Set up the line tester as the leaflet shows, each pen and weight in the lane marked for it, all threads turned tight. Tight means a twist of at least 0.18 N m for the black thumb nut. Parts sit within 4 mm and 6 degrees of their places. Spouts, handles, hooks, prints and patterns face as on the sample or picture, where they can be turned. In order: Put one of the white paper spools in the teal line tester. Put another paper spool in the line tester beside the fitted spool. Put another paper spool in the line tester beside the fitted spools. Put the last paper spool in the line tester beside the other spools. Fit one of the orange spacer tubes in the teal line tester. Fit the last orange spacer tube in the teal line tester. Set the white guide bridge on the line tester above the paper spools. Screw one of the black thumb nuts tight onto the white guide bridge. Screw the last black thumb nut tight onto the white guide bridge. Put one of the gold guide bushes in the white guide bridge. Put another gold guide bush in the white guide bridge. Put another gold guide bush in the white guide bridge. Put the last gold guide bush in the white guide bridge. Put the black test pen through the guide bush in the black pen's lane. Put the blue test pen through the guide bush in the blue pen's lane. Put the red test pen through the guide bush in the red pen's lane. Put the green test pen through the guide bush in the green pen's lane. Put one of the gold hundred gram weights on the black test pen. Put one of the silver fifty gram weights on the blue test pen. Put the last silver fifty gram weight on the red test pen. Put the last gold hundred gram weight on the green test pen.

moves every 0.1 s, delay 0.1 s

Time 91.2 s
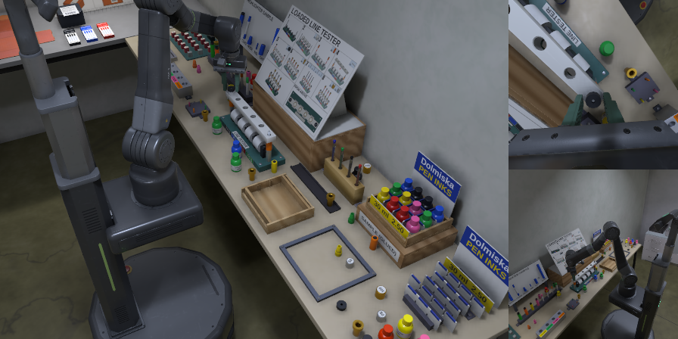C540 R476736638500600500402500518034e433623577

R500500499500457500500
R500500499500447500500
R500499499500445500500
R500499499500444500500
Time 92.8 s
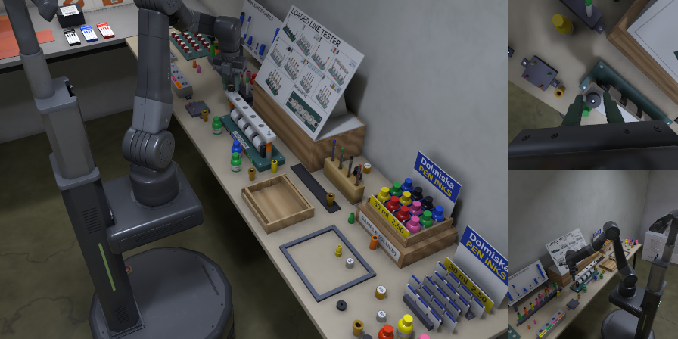C540 R476736638500600500597500477034e433623577

R500500499500445500500
R500499499500445500500
R500499499500445500500
R500499499500445500500
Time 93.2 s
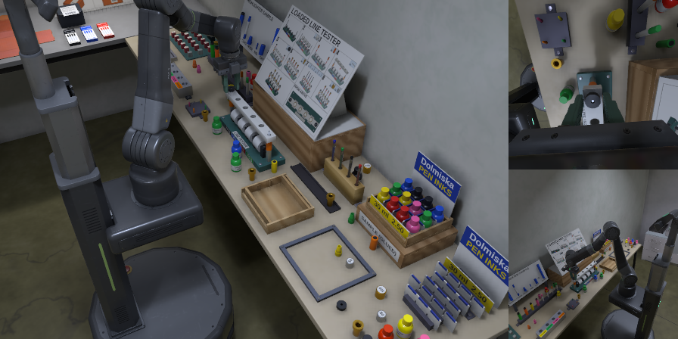C540 R476736639500600500583500556034e433623577

R500500499500445500500
R500500499500445500500
R499499499500448500500
R499499499500467500500
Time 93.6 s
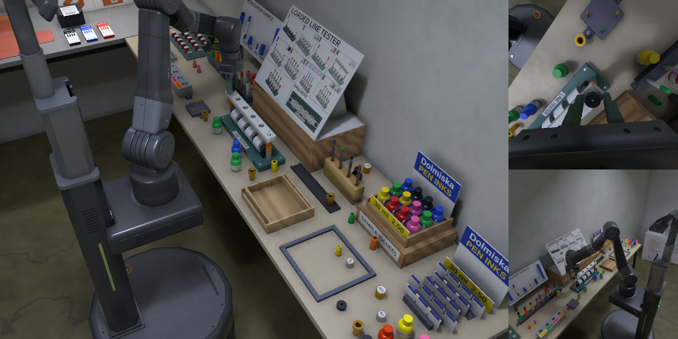C540 R476736638500600500517500599034e433623577

R500499499500488500500
hold
hold
R500500499500500500483
hold
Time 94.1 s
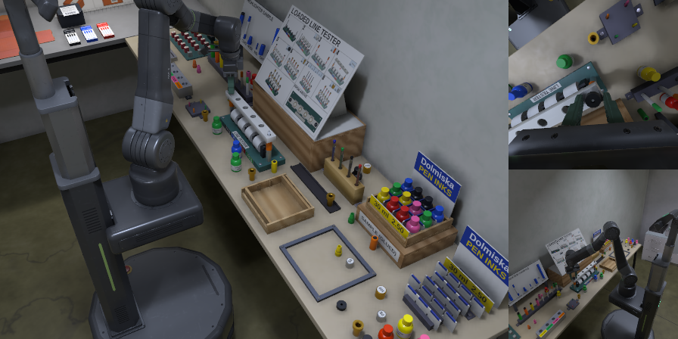C540 R476736638500600500497500600034e433623577

hold
hold
hold
hold
R499499500501504500500
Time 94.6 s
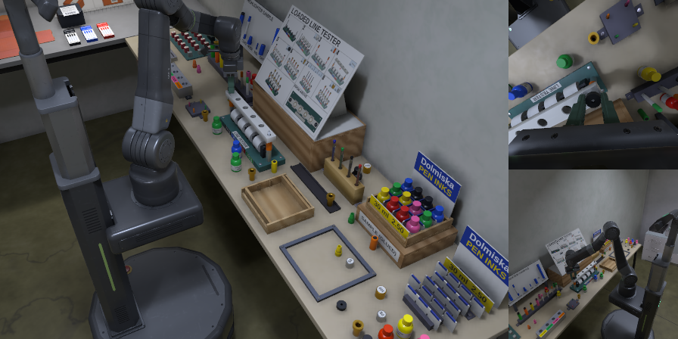C540 R476736638500600500497500600025e433623577

R499499500501523500500
R499499500500543500504
R500499500501554500500
R500499500501556500500
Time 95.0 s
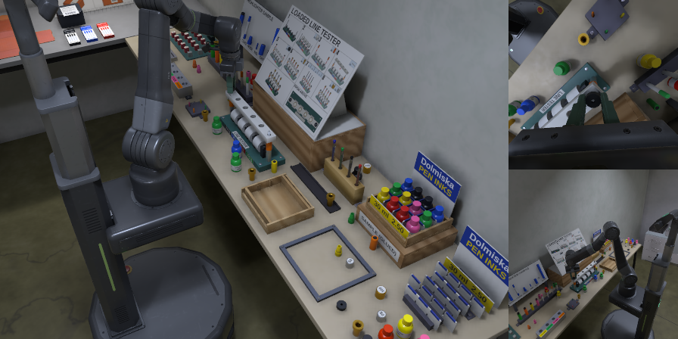C540 R476736638500600500520500598024e433623577

R500499500500556500500
R500499500500555500500
R500499500500555500500
R500499500500556500500
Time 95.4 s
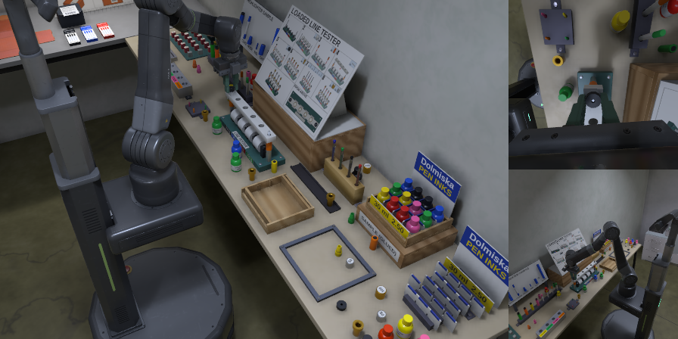C540 R476736638500600500590500544024e433623577

R500499500500556500500
R500499501500555500500
R500499501500555500500
R501499500500556500500
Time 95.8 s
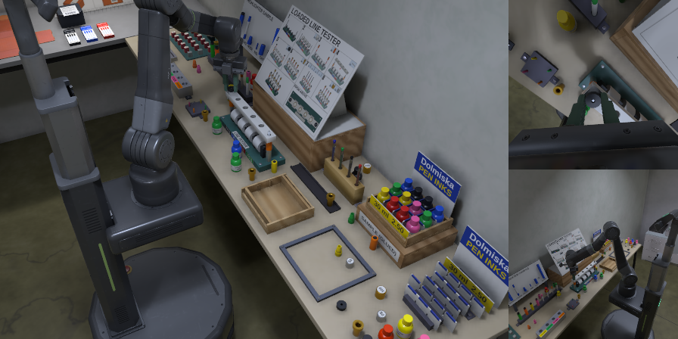C540 R476736638500600500593500464024e433623577

R501499500500556500500
R501499500500555499500
R501499500500555499500
R501499500500556499500
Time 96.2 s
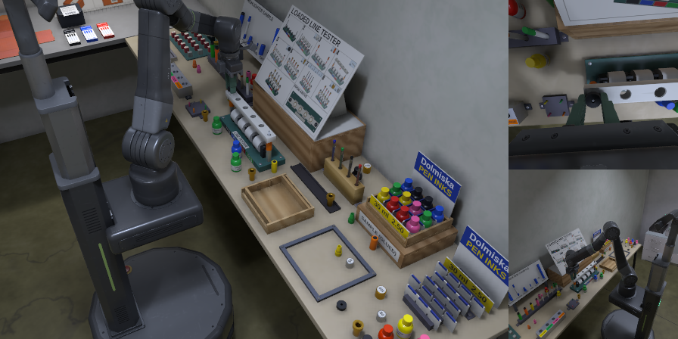C540 R476736638500600500538500407024e433623577

R501499500500556499500
R501499500500555499500
R501499499500555500500
R501499499499556500500
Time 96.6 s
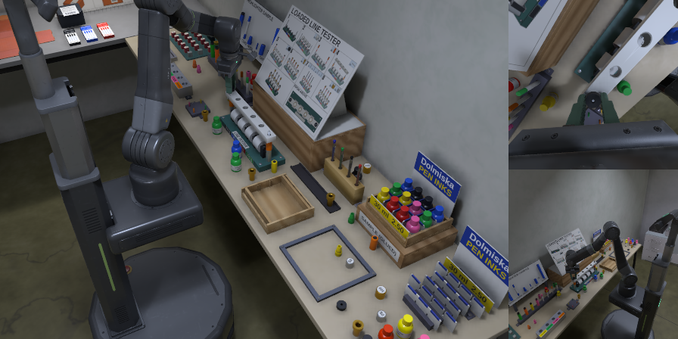C540 R476736639500600501458500409024e433623577

R501499499499556500500
R501499499499555500500
R501499499499555500500
R501499499499552500500
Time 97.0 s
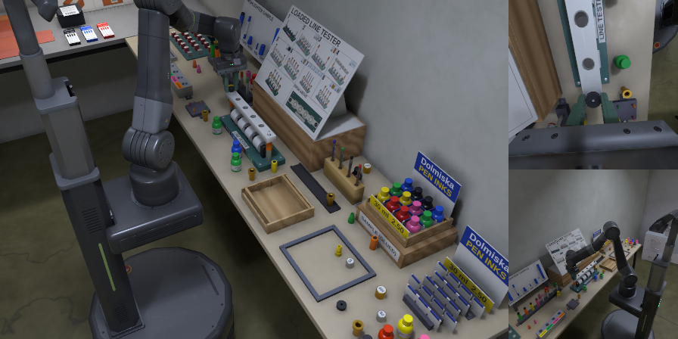C540 R476737639500600501405500469024e433623577

R500499499500533500500
R500499499500512500500
hold
hold
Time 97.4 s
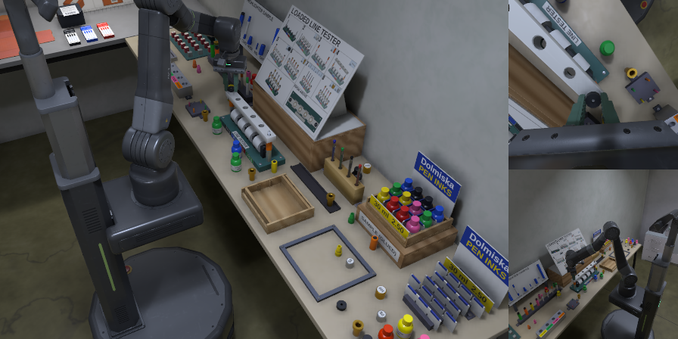C540 R476737639500600500402500518024e433623577

R500499499500500500510
R500499499500500500509
hold
hold
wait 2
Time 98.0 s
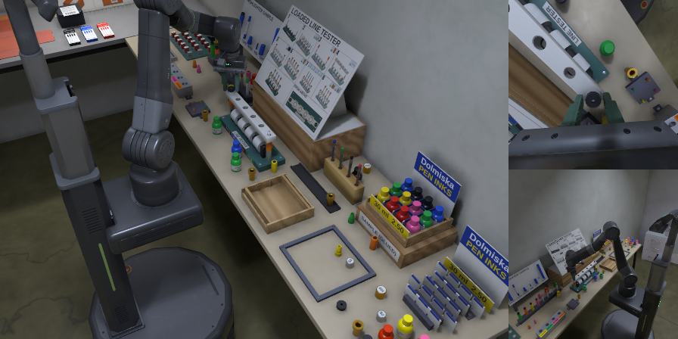C540 R476736639501600500402501518033e433623577

R500500499500488501500
R500500499500466501500
R500499499500451500500
R500499499500446500500
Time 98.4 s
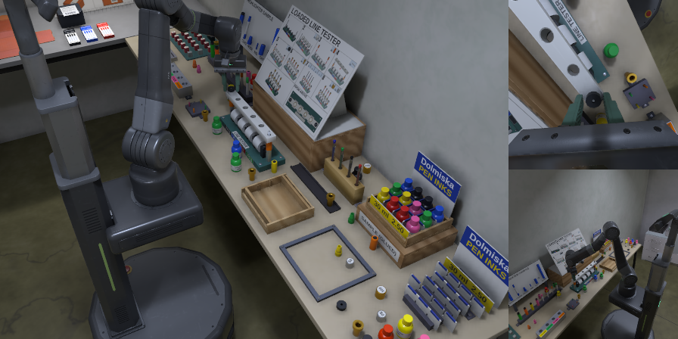C540 R476737639500600500400500495033e433623577

R500499499500445500500
R500500499500444500500
R499500499500444500500
R499499499500445500500
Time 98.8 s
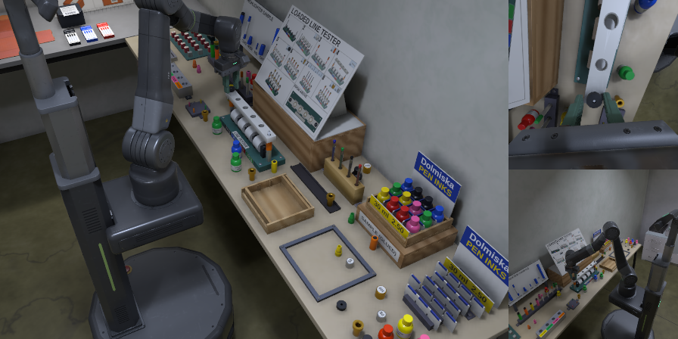C540 R476736639500600500435500424033e433623577

R500499499500445500500
R500499498500445500500
R500500499500445500500
R500499499500445501500
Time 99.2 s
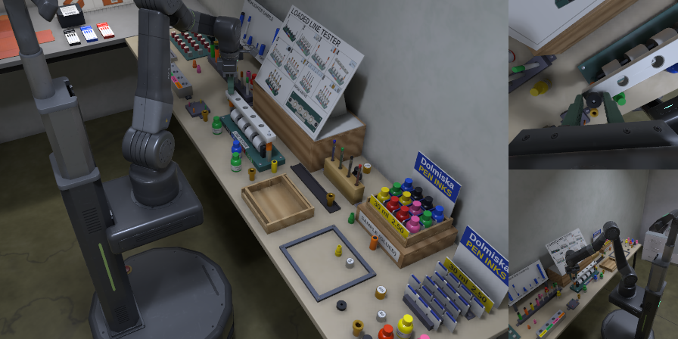C540 R476736639500600500511500401033e433623577

R500499499500445501500
R500500499500445500500
R500500499500445500500
R500499499500445500500
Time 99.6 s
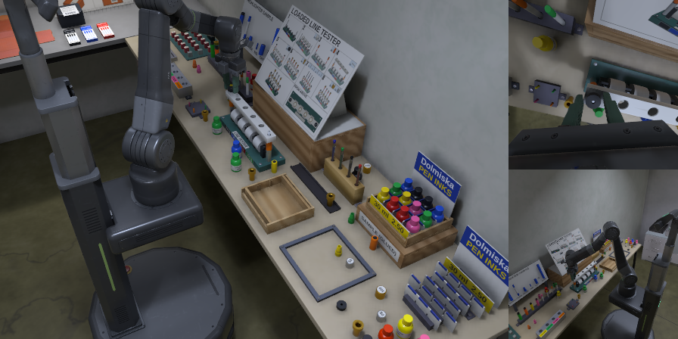C540 R476736639500600500580500440033e433623577

R500499499500444500500
R500499499500444500500
R499500499500445500500
R500500499501445500500
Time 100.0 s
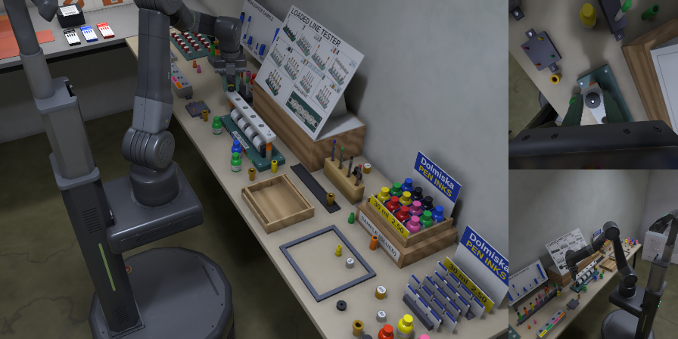C540 R476736639500600500598500518033e433623577

R500499499500445500500
R500499499500445500500
R499499499500445500500
R500500499500445500500
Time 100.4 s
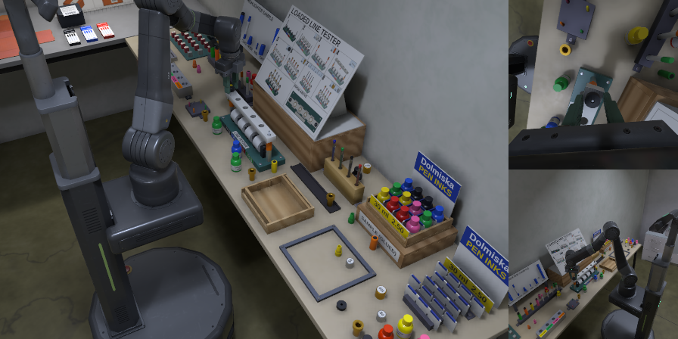C540 R476736639500600500555500584033e433623577

R500499499500457500500
R500499499500479500500
hold
hold
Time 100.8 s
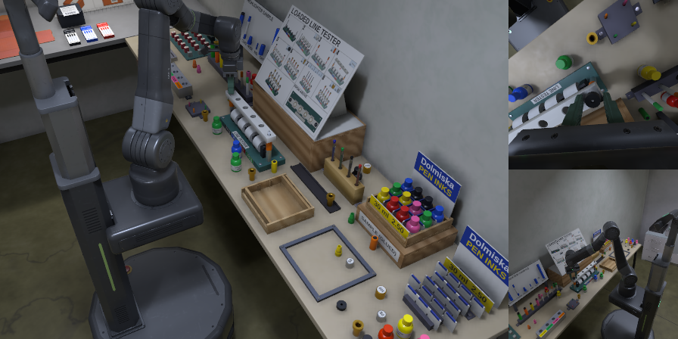C540 R476736639500600500498500600033e433623577

R500500499501500500484
hold
R500499499500500500500
hold
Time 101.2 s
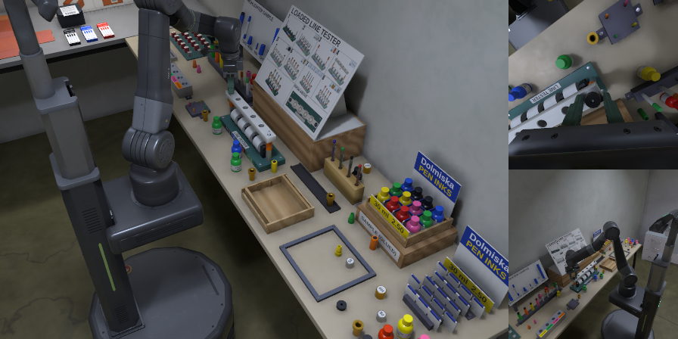C540 R476737639500600500498500600033e433623577

hold
hold
R500500500500504500500
R500500500500523500500
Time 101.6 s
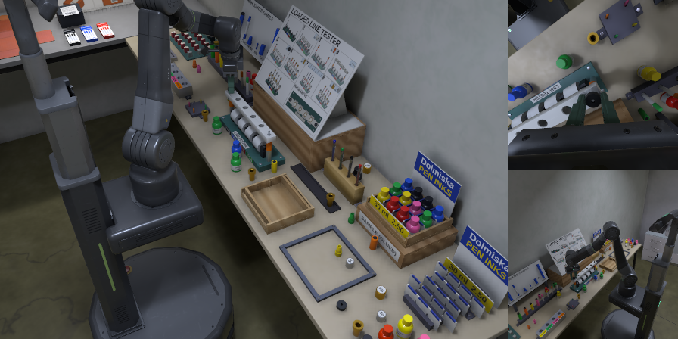C540 R476736638500600500498500600025e433623577

R500500500500543500500
R500500500500553500500
R500500500500555500500
R500500500500556500500
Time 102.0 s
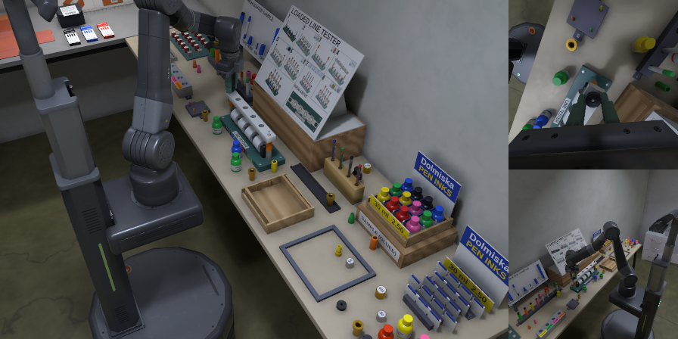C540 R476736638500600500557500582025e433623577

R500500500500556500500
R500500500500556500500
R500500500500556500500
R500500500500556500500
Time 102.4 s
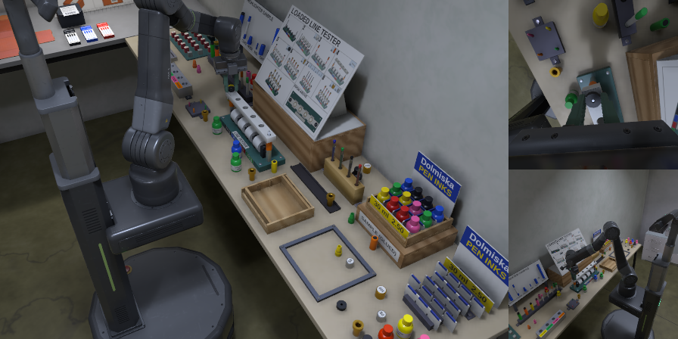C540 R476736638500600500599500515025e433623577

R500500500500556500500
R500500500500556500500
R501500500500556500500
R501500500500556500500
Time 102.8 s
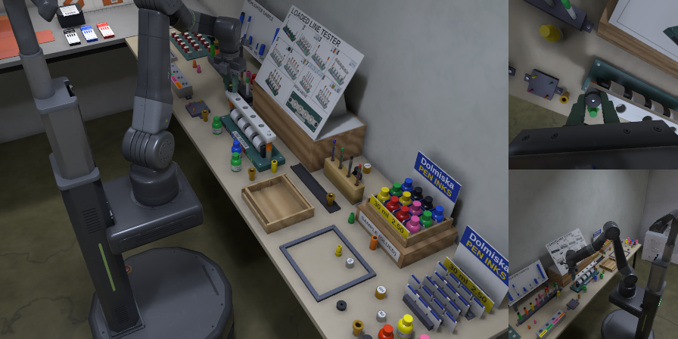C540 R476736638500600500578500438025e433623577

R501500500500556500500
R501500500500556500500
R501500500500556500500
R501500500500556500500
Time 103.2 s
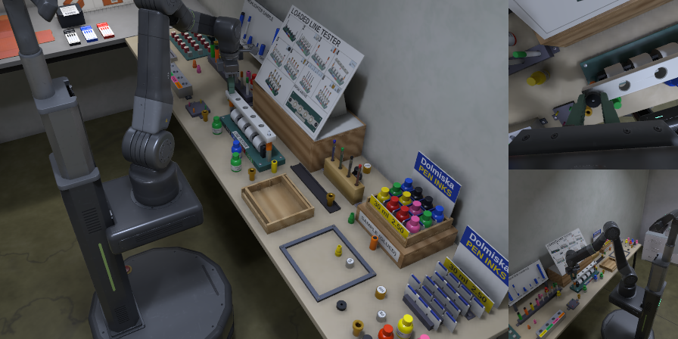C540 R476736638500600500508500400025e433623577

R501500500500555500500
R501500499500555500500
R501500499500556500500
R501500499500556500500
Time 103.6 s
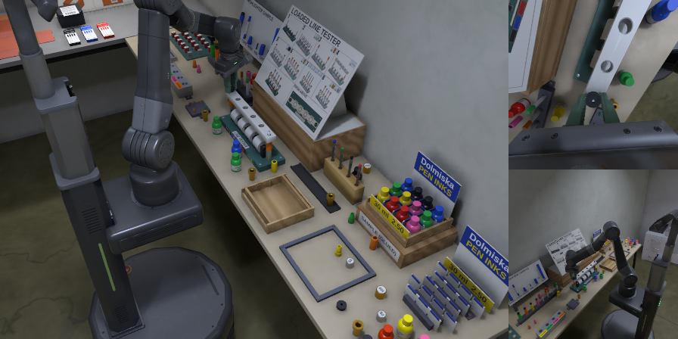C540 R476737639500600500433500425025e433623577

R501500499500556500500
R501500499500556500500
R501500499500552500500
R500500499500533500500
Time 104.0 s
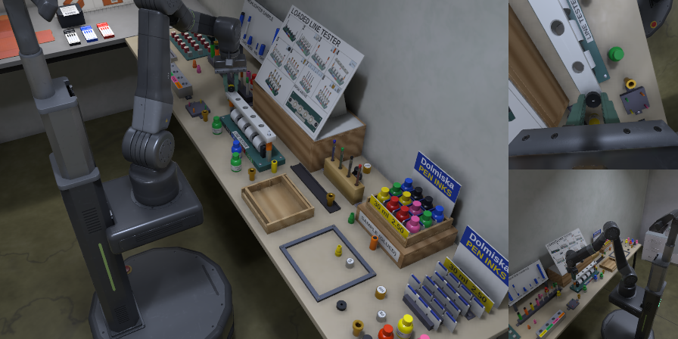C540 R476737639500600500400500498025e433623577

hold
R500500499500502500500
hold
R500500499500500500510
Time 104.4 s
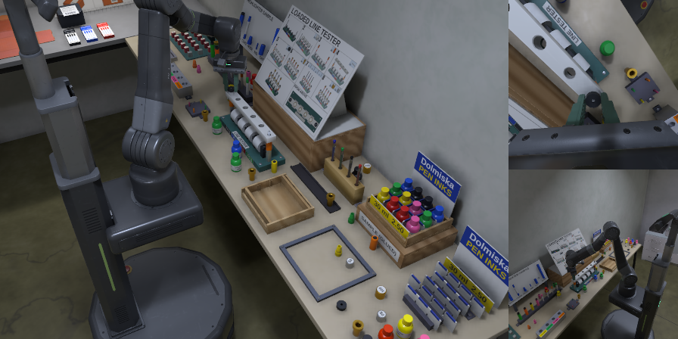C540 R476737639500600500402500517025e433623577

R500500499500500500508
hold
hold
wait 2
R500499499500496500500
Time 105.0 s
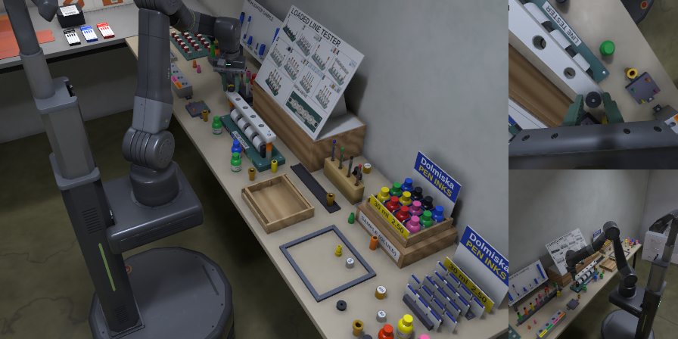C540 R476737639500600500402500517033e433623577

R500499499500477500500
R500499499500457500500
R500499499500447500500
R500499499500445500500
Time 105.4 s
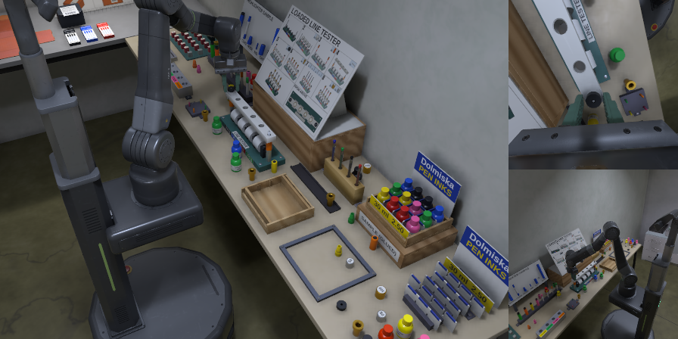C540 R476737639500600500403500475033e433623577

R500500499500445500500
R500500499500445500500
R500499499500445500500
R500499499500445500500
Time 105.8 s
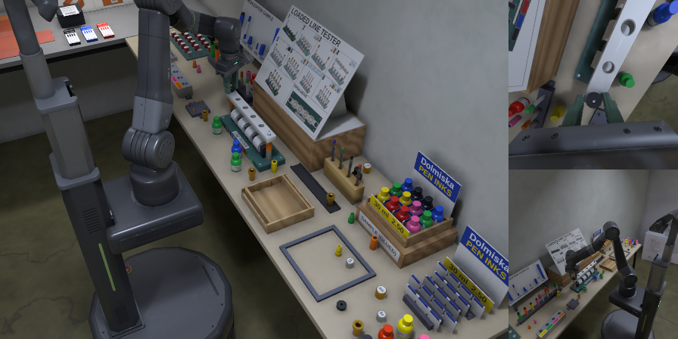C540 R476737639500600500452500412033e433623577

R500499499500445500500
R500500499500445500500
R499500499500445500500
R499500499500445500500
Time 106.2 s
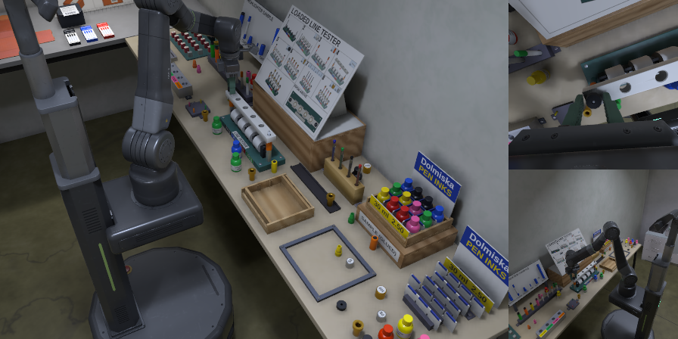C540 R476737639500600500531500405033e433623577

R500499499500445500500
R500499499500445500500
R500499499500444500500
R500499499500444500500
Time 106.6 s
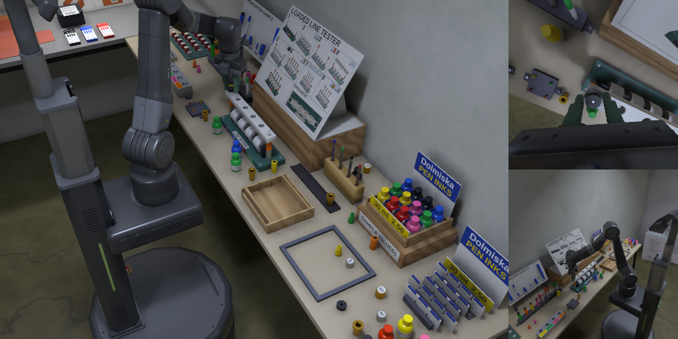C540 R476737639500600500586500449033e433623577

R500500499500445500500
R500500499500445500500
R500499499500445500500
R500499499500445500500
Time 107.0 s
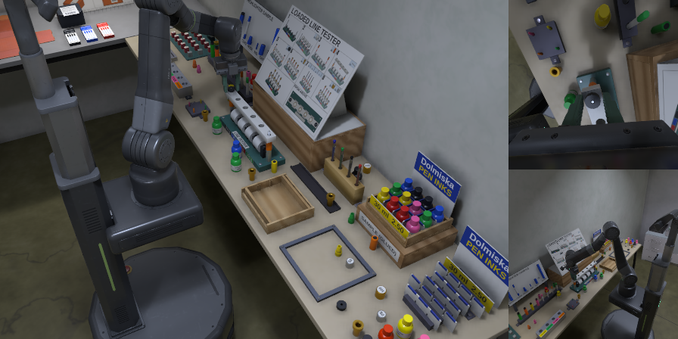C540 R476737639500600500593500538033e433623577

R500499499500445499500
R500500499500445499500
R499500499500445500500
R499500499500448500500
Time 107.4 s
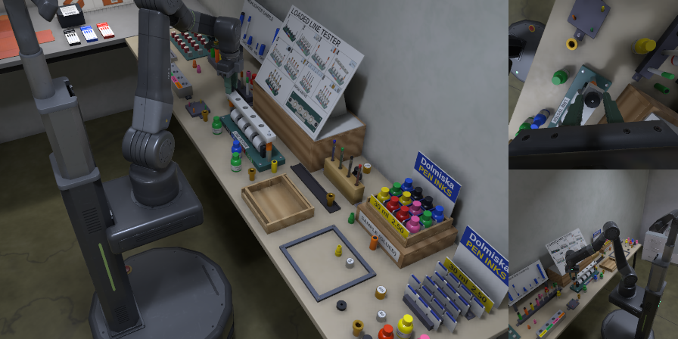C540 R476737639500600500536500593033e433623577

R500499499500467500500
hold
hold
hold
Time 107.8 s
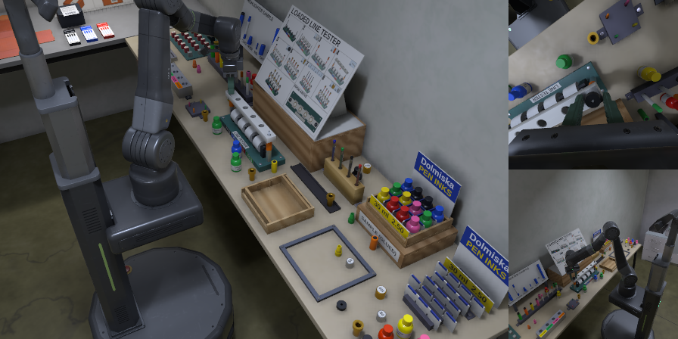C540 R476737639500600500498500600033e433623577

R500499499500500500484
hold
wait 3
R500500500501500500500
R500500500501512500500
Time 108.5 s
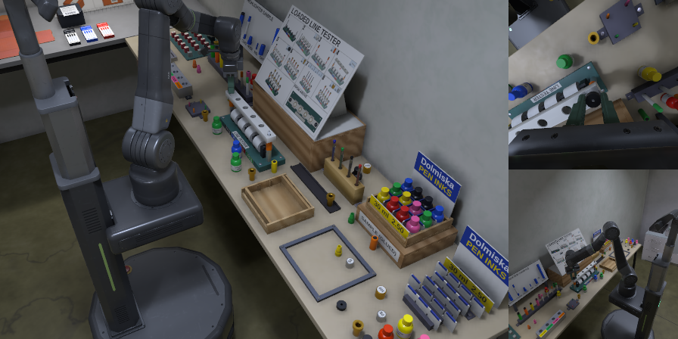C540 R476737638500600499497501600024e433623577

R500500500501534500504
R500500500501550500500
R500500500501556500500
R500500500501556500500
